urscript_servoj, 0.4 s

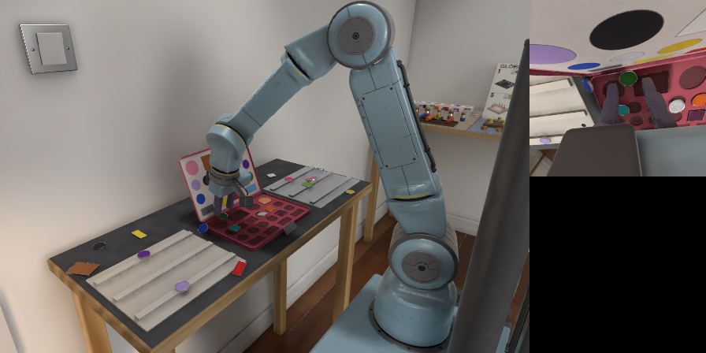R joints -15 16 1 119 -17 37 12, 498 112 42, 25 1 -97, 1 -100 0, 31. Torso joints 321. Camera -72 631 441, 59 -71 -38, -77 -63 -1
servoj([-0.2619, 0.2826, 0.0171, 2.0714, -0.2913, 0.6390, 0.2087])
rq_move(144)
set_torso([0.321])

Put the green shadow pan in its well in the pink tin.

servoj([-0.2608, 0.3167, 0.0127, 2.0781, -0.2878, 0.6012, 0.2213])
